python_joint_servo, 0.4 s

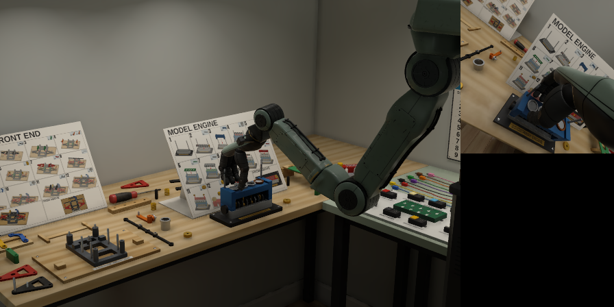R joints -11 22 104 -6 -89 9, 684 118 942, 1 1 -100, 100 0 1, 38, tips 19 28 149, 28 85 150, 5 85 150, -16 85 146. Torso joints 645. Base. Camera -859 1422 1648, 74 -61 -29, -64 -77 0
arm.servo_j([-0.197, 0.390, 1.814, -0.108, -1.552, 0.164])
arm.gripper.move(0.038)
arm.move_thumb(0.019, 0.028, 0.149)
arm.move_index(0.028, 0.085, 0.150)
arm.move_middle(0.005, 0.085, 0.150)
arm.move_ring(-0.016, 0.085, 0.146)
torso.move(0.645)
base.move(0.000, 0.000, 0.000)

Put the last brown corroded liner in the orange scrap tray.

arm.servo_j([-0.197, 0.428, 1.851, -0.108, -1.624, 0.156])
arm.move_thumb(0.020, 0.027, 0.149)
arm.move_index(0.028, 0.085, 0.149)
arm.move_ring(-0.016, 0.085, 0.145)
